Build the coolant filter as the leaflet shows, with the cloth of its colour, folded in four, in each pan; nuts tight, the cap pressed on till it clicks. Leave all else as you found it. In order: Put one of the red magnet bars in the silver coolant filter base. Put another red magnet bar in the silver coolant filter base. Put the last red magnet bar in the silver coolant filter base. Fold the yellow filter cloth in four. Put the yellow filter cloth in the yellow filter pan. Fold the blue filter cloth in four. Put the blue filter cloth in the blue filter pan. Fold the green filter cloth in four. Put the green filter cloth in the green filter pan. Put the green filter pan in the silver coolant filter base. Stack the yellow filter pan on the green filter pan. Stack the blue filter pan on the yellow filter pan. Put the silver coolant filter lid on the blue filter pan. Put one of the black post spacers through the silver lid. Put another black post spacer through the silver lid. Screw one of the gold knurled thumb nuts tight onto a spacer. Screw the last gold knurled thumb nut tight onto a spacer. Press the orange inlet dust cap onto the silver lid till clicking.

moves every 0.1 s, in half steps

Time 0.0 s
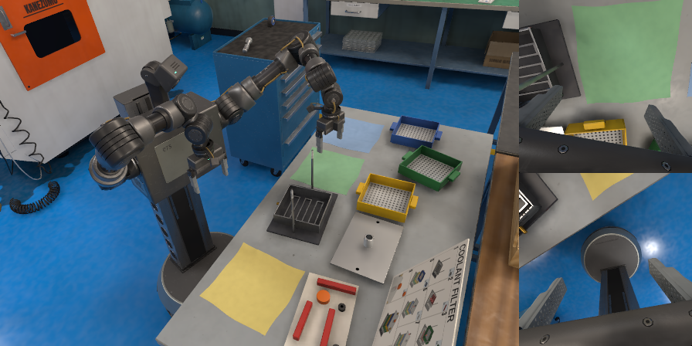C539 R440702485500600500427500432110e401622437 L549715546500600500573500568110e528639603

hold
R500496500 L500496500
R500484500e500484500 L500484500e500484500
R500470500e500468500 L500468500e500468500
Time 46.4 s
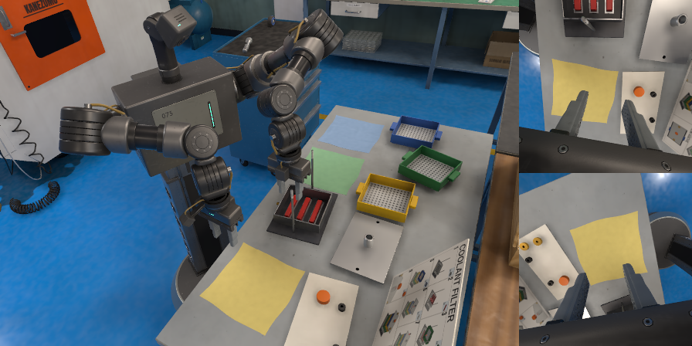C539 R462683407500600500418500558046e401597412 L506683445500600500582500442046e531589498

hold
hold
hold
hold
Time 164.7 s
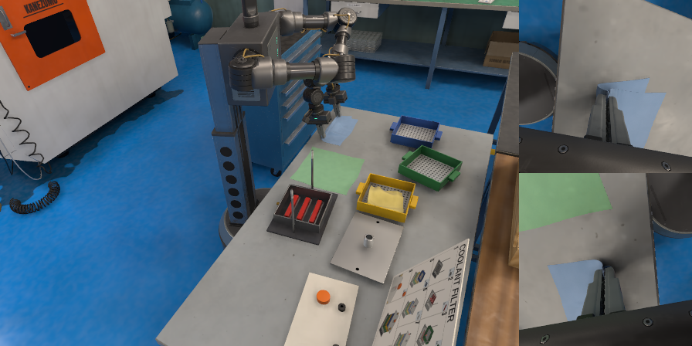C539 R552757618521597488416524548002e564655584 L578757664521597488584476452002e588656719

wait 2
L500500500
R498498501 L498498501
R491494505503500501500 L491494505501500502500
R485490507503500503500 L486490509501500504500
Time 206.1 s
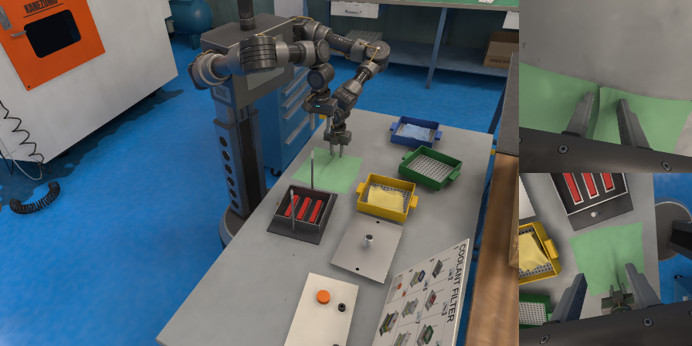C539 R539694541500600500413500549052e489604510 L563759584500600500587500452032e605661618

hold
L501502504500500500493
hold
L501500504500500500494
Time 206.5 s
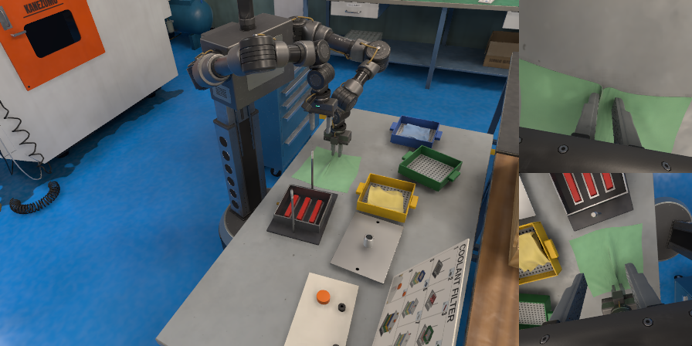C539 R539694541500600500413500549052e489604510 L563759585500600500587500452019e605661618

hold
L503502501500500500493
L503502501500500500493
L501500504500500500495
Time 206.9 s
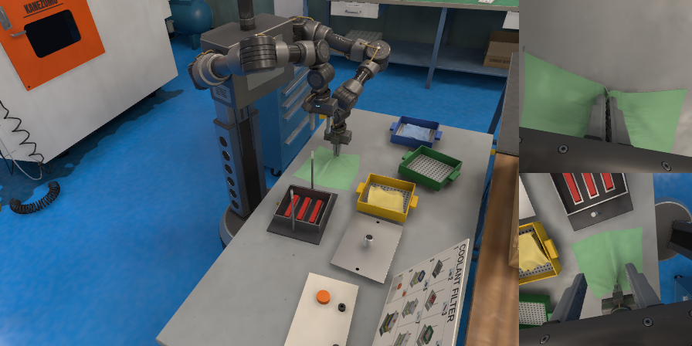C539 R539694541500600500413500549052e489604510 L563759585500600500588500452003e605661618

hold
hold
hold
R506510511 L500498500
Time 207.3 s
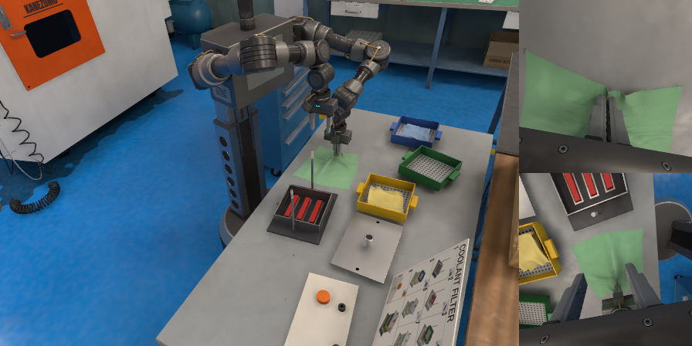C539 R539694541500600500413500549052e489604510 L563759585500600500587500452002e605661619

R512520519 L501496502e502490499
R515530527 L503492503
R515538527 L504492505
R510554518 L504492505
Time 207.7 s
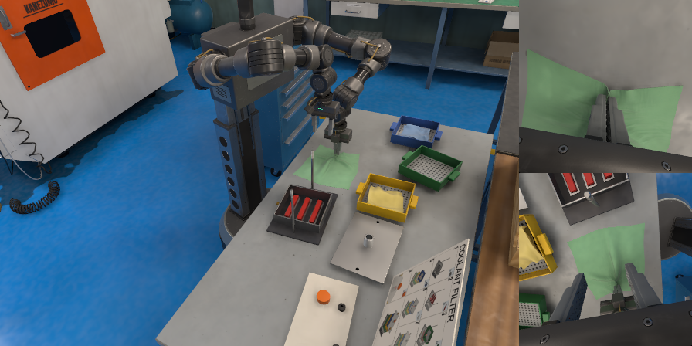C539 R542701546500600500413500549052e494608513 L564758586500600500588500452002e606659619

R504564507 L502496508
R501576502e520548498 L502496508
R501584502e523556499 L504498507
R501586502e520560498 L504498507
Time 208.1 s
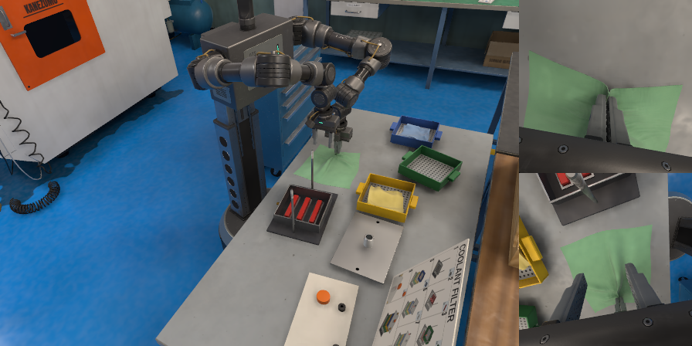C539 R542715547500600500413500549052e499618513 L565757588500600500587500452002e607658620

R501586502e518562498 L504498507
R498582501 L504498507
R500576500 L504498505
R500568500 L502500506
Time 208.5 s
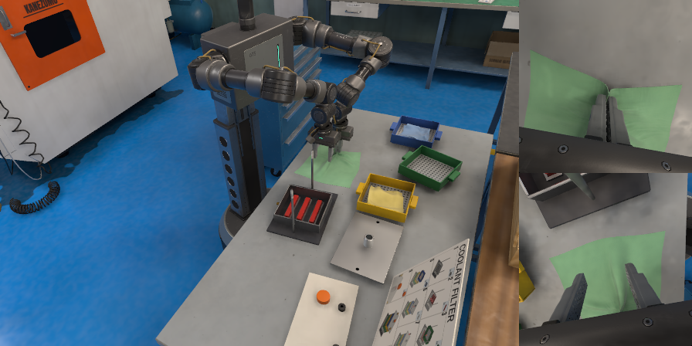C539 R542735547500600500413500549052e502631513 L566757589500600500587500452002e608658622

R500558500
R498548501 L501500504
R498540501
R500532500 L501500502
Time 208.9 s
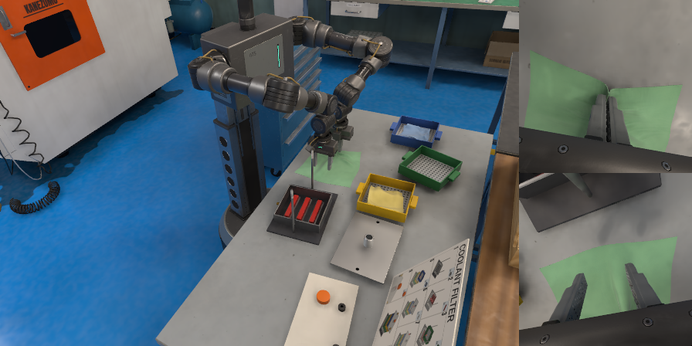C539 R542744547500600500413500549052e504640513 L566757590500600500587500452002e608658622

R500524500
R500512500
hold
R500500500
hold
R500502500
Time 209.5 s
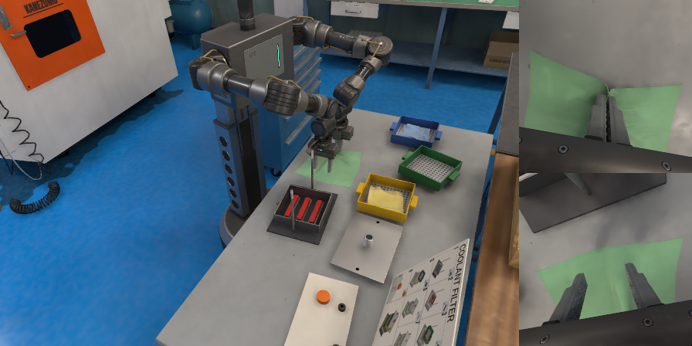C539 R542747547500600500413500549052e504642513 L566757590500600500587500452002e608658622

R500514500
R499528498
R499536498
R499536498
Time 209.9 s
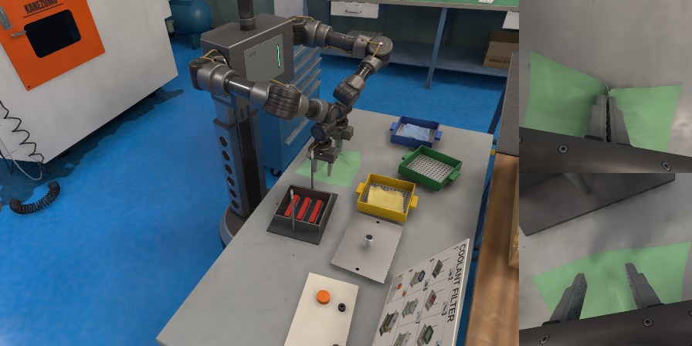C539 R542753547500600500413500549052e505646514 L566757590500600500587500452002e608658622

R500532500
R500524500
R500518500
R500512500500500500500
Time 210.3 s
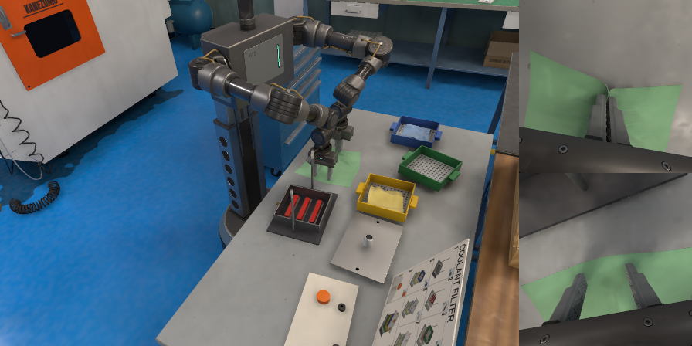C539 R542757546500600500413500549052e505650515 L566757590500600500587500452002e608658622

R500510500
R500510500
hold
hold
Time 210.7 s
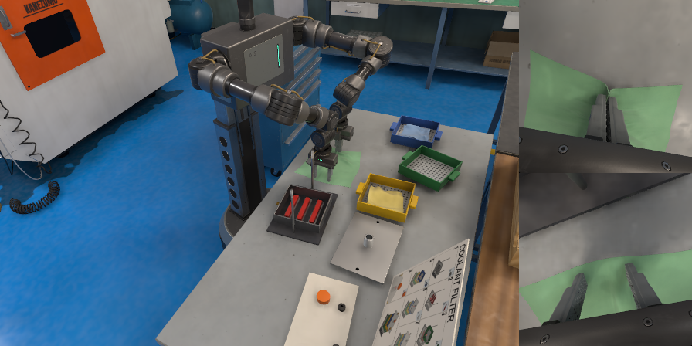C539 R542759546500600500413500549052e505652515 L566757590500600500587500452002e608658622

R500502500500500500497
hold
hold
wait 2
R500502500500500500495
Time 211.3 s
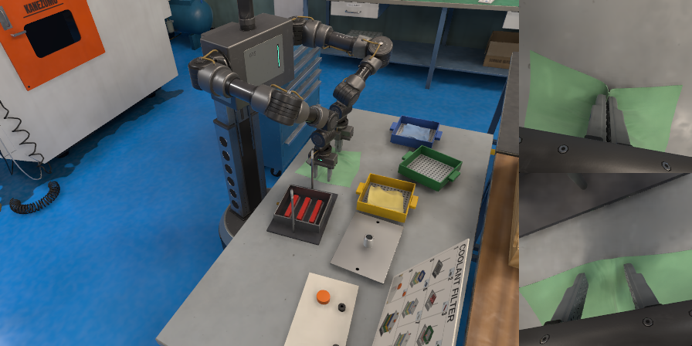C539 R542759546500600500413500549049e505652515 L566757590500600500587500452002e608658622

R501502502500500500490
hold
R501502504500500500492
hold
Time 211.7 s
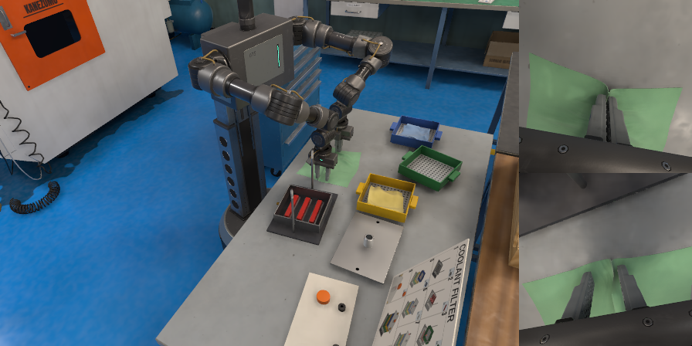C539 R542759547500600500413500549031e506652515 L566757590500600500587500452002e608658622

R501500504500500500494
hold
R501502502500500500494
R501502502
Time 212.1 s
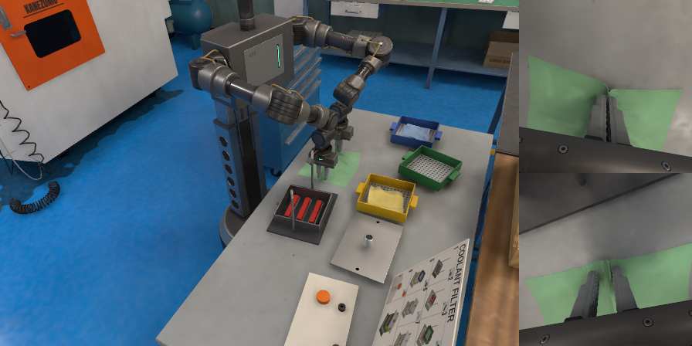C539 R543759547500600500413500549019e506652516 L566757590500600500587500452002e608658622

R501500504500500500493
hold
R503502501502500499494
R503502501502500499494
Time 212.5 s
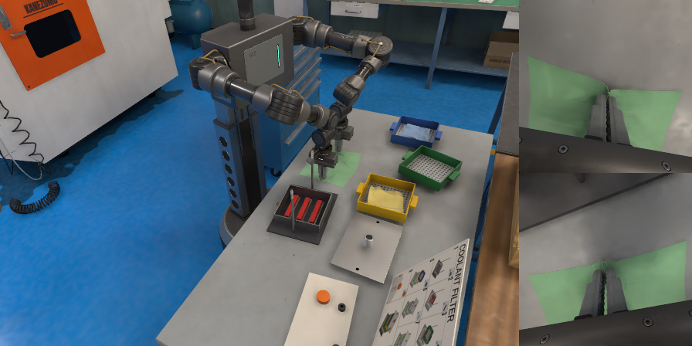C539 R543759548500600500413500549003e506652516 L566757590500600500587500452002e608658622

R501500502500500500495
hold
hold
hold
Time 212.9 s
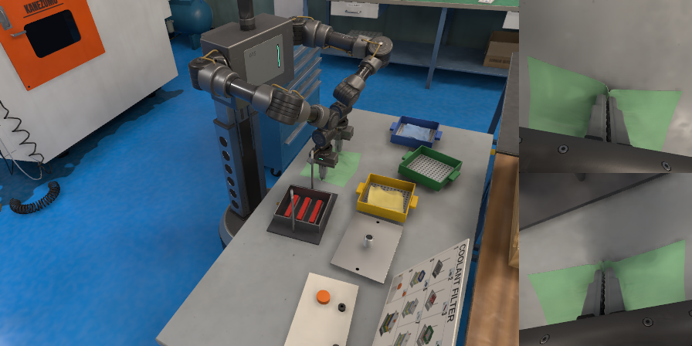C539 R543759548500600500413500549002e506652516 L566757590500600500587500452002e608658622

R500486500 L501486502
R498472501 L501472502
R498458501 L501462504
R499452503 L501458504
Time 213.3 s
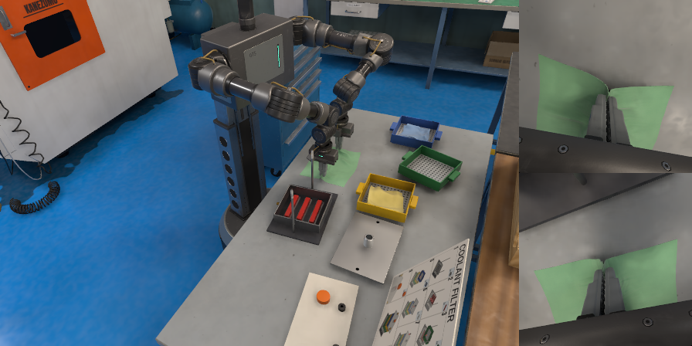C539 R543754548500600500413500549002e506648515 L566752590500600500587500452002e609655623

R500448500 L501456504
R500450500 L501454502
R500452500 L501456504
R500452500 L503456503
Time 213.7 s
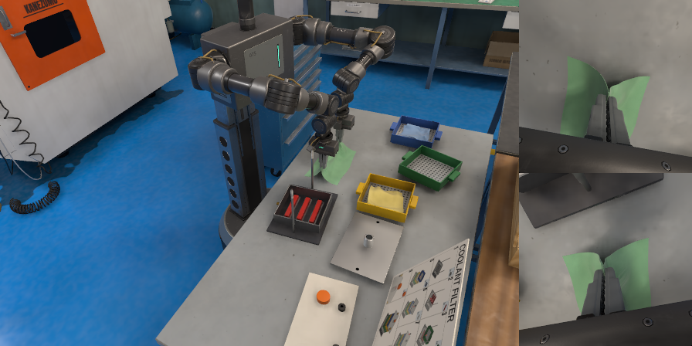C539 R543743548500600500413500549002e505640514 L567743591500600500587500452002e610648624

R498454501 L501456502
R500454500e496458499 L501456502e501458504
R500456500 L501458504e501456504
R500458500 L501460504e499452503
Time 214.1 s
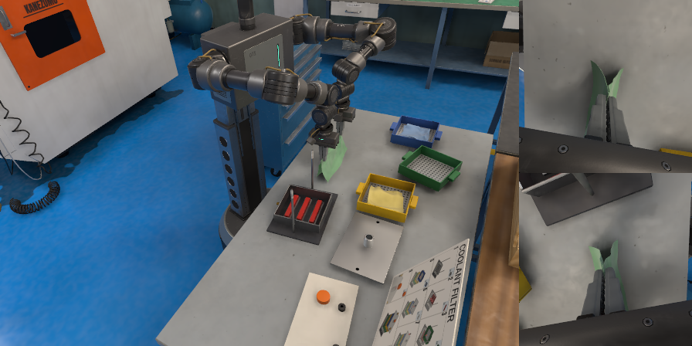C539 R543734548500600500413500549002e504632514 L567733591500600500587500452002e610639625

R500464500 L501468502e496454499
R499472498 L500474500e496460499
R497484499 L500484500e498476501
hold
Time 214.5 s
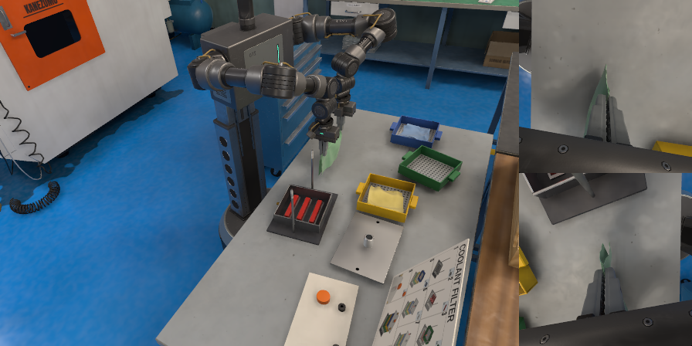C539 R543728548500600500413500549002e503628514 L567728592500600500587500452002e610632625

hold
hold
hold
R500500500
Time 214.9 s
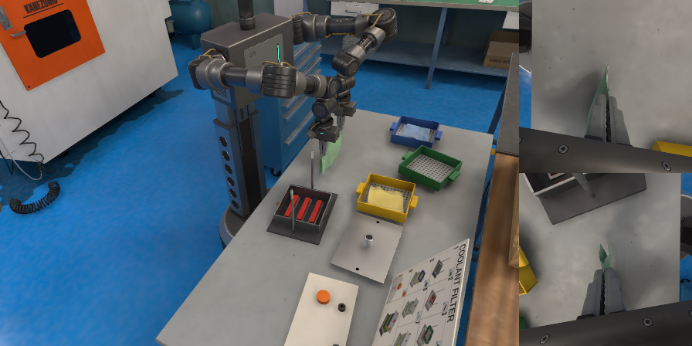C539 R543728548500600500413500549002e503628514 L567728592500600500587500452002e610632625

hold
R493502504 L493502504
R484502509 L482504510
R480508511 L481508512
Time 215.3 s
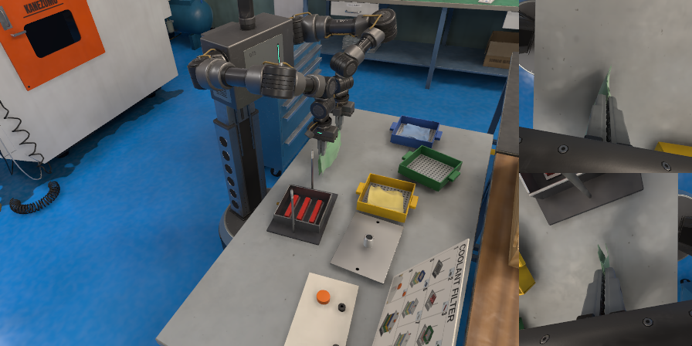C539 R541728549500600500413500549002e502628513 L565728593500600500588500452002e609632624

R483514507 L484512509
R496518501501500502500 L496518501503500501500
R511518494 L511520494
R518518490501500502500 L520520489501500504500
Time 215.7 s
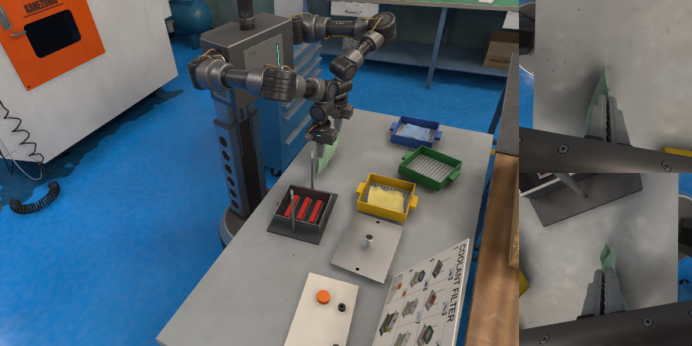C539 R541732549499600500413499549002e503631513 L565732593499600501587501451002e609635623

R520518489501500502500 L522518489501500504500
R521518487501500504500 L522516489
R523516486 L524514488501500502500
R525514486503500501500 L525514486501500502500
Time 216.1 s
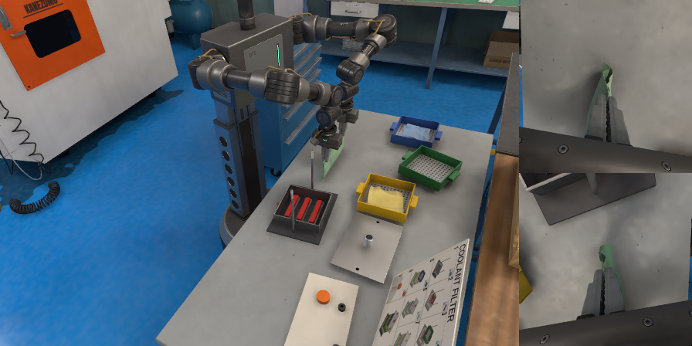C539 R545735547497600501413497549002e505634515 L569735590497600501587503452002e611638626

R525514486503500501500 L525516486503500503500
R525516486501500504500 L525516486
R523518486501500504500 L525518488501500504500
R524520488501500504500 L524520488501500504500
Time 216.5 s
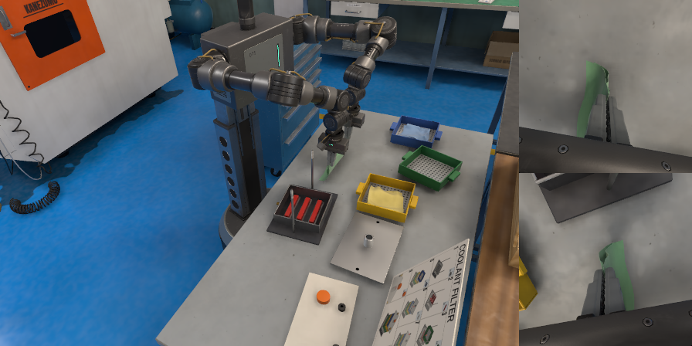C539 R551739544494600503413494548002e507637518 L575739587494600503587506452002e611641627

R524520488503500503500 L522522489501500504500
R522522489503500503500 L522522489503500503500
R521524487502500506500 L521522487504500505500
R521524487502500506500 L521524487502500506500
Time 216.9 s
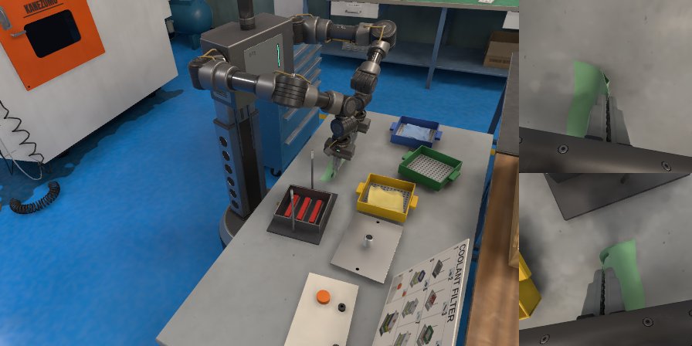C539 R555744541491599505413490548002e511641522 L579744585491599505587511452002e611644627

R521524487 L522524489501500504500
R520522489501500504500 L520522491501500504500e498506492
R518520490501500504500 L518520490503500503500e494508489
R516520491e513532521 L518518490e498512494
